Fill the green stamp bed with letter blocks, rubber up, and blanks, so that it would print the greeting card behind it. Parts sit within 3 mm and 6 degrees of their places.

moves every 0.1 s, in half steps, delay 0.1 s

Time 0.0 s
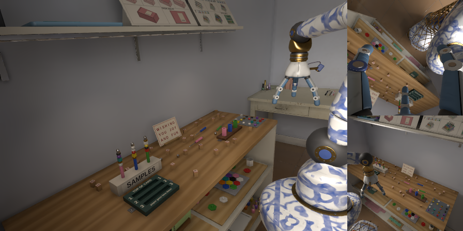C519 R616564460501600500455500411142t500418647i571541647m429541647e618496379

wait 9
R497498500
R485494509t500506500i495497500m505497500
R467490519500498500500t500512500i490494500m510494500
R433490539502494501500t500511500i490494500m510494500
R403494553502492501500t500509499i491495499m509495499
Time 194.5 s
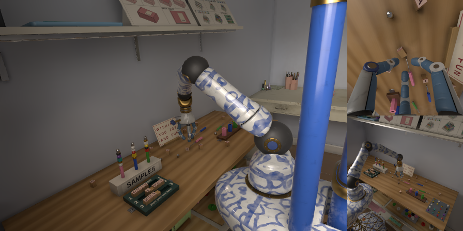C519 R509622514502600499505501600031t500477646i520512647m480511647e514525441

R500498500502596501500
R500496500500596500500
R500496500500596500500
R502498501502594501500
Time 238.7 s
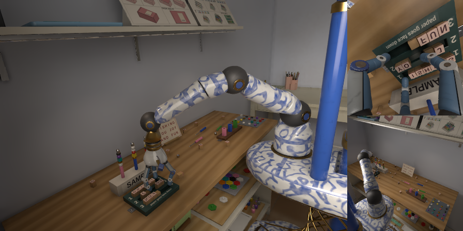C519 R472628432500600500402500521073t500455647i539522647m461522647e547535437

R511474509500488503500t500512500i489494500m510494500
R519470518501476506500t500512500i489494500m511494500
R536474532502460507500t500511500i490494500m510494500e537446514
R549480545500444510500t500504499i495497499m505497499e546436526
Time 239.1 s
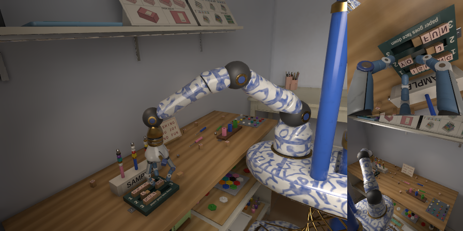C519 R474623435497600500400497509046t500470647i527516647m473516647e552527439

R560488556498430512500t500502500i498499500m501499500
R567496564497424513500t500501500i499499500m501499500
R566504561496424512500t500505499i495497498m505497498
R560508553497428510500t500502500i498499500m502499500
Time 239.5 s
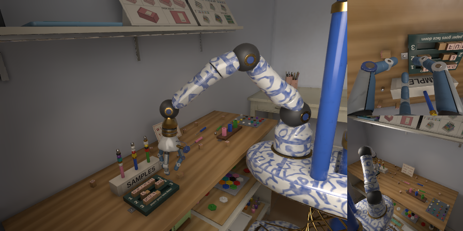C519 R487622446489599495409488460037t500474647i523513647m476513647e563513451

R544510541497444507500t500502499i497499499m503499499
R529510528496462505500t500504498i495497498m505497498
R513506513497482500500t500500501i499500500m501500500
R505502504500494500500t500502500i497498499m503498499
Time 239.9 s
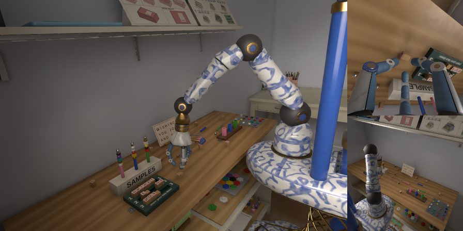C519 R495624454487598488430482431027t500478645i518511645m481511645e567510459

Rt500505499i494496498m506497498
Rt500498501i503501502m498501502
Rm496502502
hold
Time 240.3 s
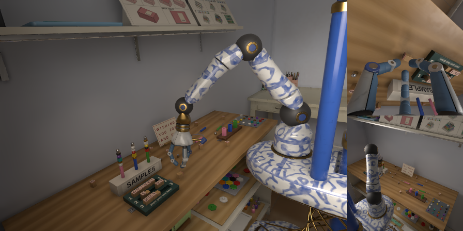C519 R495624454487598488430482430024t500479646i517509645m483510645e567510459

hold
R500508500i501501500
R500516497500502497500
R501526496
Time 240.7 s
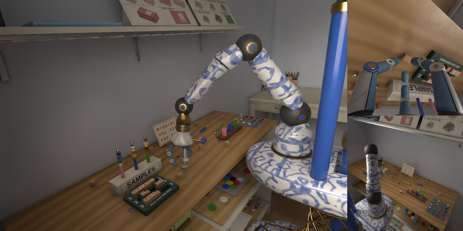C519 R496625454487598488430482431032t500476647i521512647m479512646e566511459

R499532494500504500500
R498532496
R498526496
R498518499
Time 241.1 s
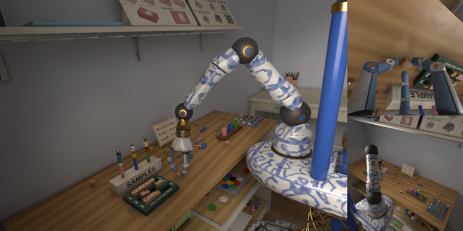C519 R495631453488599488429483432032t500476647i521512647m479512646e562514459

R500514500
hold
hold
Rt500503500i497498500m502499500
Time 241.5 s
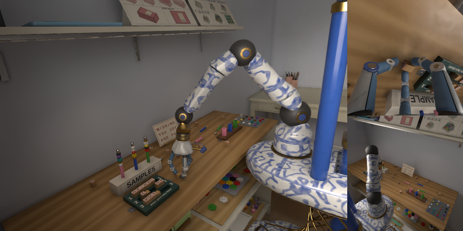C519 R495633452488599488429483432032t500476647i521512647m479512646e561514459

Rt500509500i492496500m507496500
Rt500512500i489494500m510494500
Rt500506500i495497500m506497500
Rt500503498i495497497m505498497
Rt500504497i491496494m508496495
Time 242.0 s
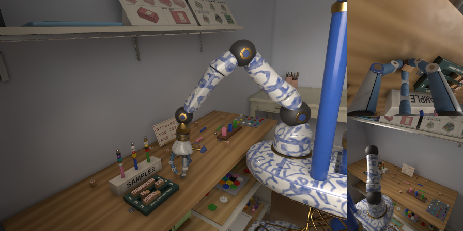C519 R495633452488598488429483432017t500486647i515508648m484508648e561514459

Rt500506496i488494493m511495494
Rt500505497i489495494
Ri490496495
hold
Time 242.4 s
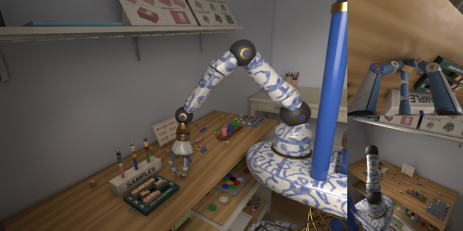C519 R495633452488598488429483432014t500487645i514507646m485507646e561514459

hold
R500492500
R502480501500498500500
R504466511500492500500
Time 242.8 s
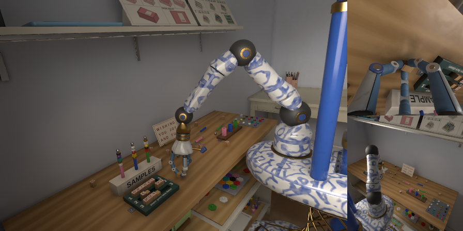C519 R495632452488598488429483432014t500487645i514507646m485507646e562514459

R510458526501484498500
R519464556501466498500
R527476578505452497500
R525488574512454492500
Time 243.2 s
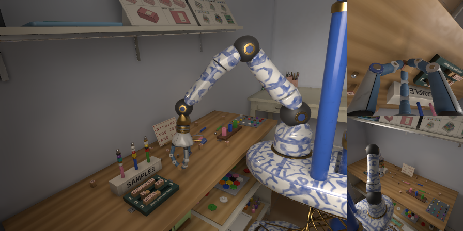C519 R498625460491599487442484420014t500487645i514507646m485507646e567510465

R518496551521468486500
R510502529530480485500
R506502518533488485500
R504500511534490486500
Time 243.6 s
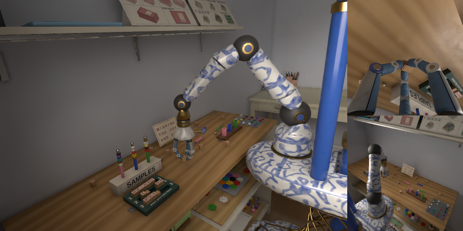C519 R502624471501600501460502408014t500487645i514507646m485507646e565512462

R502500510537492486500e481516444
R504502508537492486500t500504498m511497495e480518442
R504502508536492488500
R505502509536492488500
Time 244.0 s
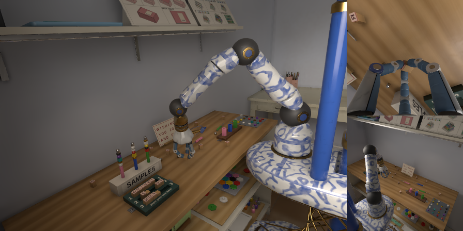C519 R503624474510596526467528410014t500487645i514507646m485507646e561515452

R505502509537492489500
R504502508537492489500
R504504511536492490500i490497495
R506504512536492490500
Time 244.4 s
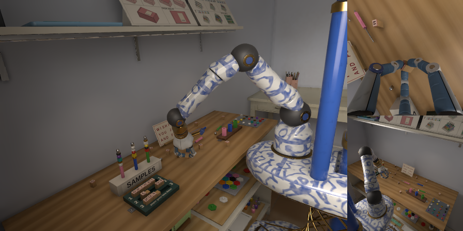C519 R504624477516585550476553419014t500487645i514507646m485507646e557520442

R506504512536490490500
R505504509536490490500
R504504511536492493500i489497495
R507504511536492493500
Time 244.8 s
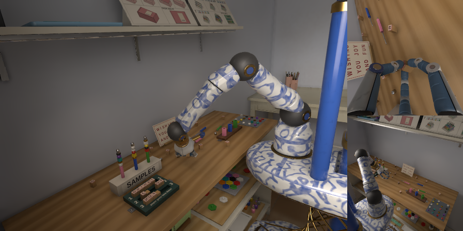C519 R505625480517568571485573433014t500487645i514507646m485507646e554527433

R507508511536492493500
R504516508529494495500
R502522507521494496500
R502522504513496497500
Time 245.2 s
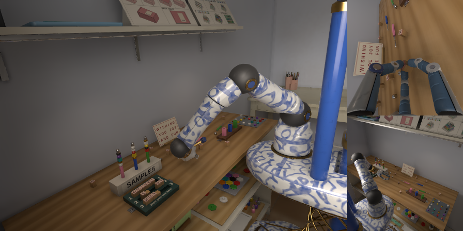C519 R506627482516550585491587451014t500487645i514507646m485507646e551536425

R502518501
R500510500m511497494
hold
Rt500503499
